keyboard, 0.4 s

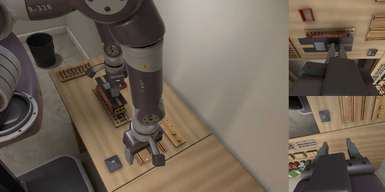R 46 593 299, -1 100 0, 84 0 54, 61. L -54 639 582, 0 100 1, 33 0 -94, 15. Base. Camera 1563, 7 75 66, 100 -10 0

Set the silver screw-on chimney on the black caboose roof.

L> e47 x15
